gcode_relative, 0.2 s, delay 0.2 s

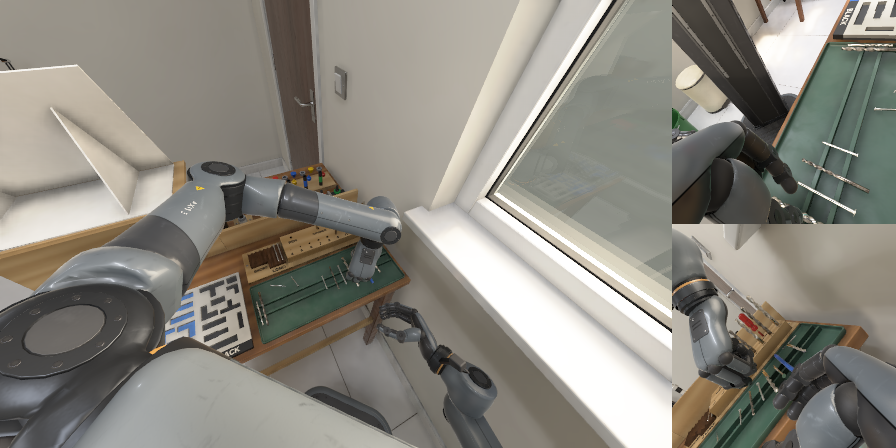R 364 -19 57, -9 98 -17, 99 6 -16, 30, tips 17 23 123, 26 70 125, 6 70 124, -15 70 121. L 471 101 67, 27 22 -94, 94 12 30, 3, tips 17 -33 123, 25 -61 125, 6 -44 75, -13 -40 67. Base. Head 20 48. Camera 124 27 664, 63 23 -74, 34 -94 0

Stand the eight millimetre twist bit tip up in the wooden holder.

T1 G91 G1 X0.0 Y0.0 Z0.0 A0.0 B0.0 C0.0 S30.7
T2 G91 G1 X-2.3 Y-4.4 Z-5.5 A0.4 B1.7 C-10.9 S2.6
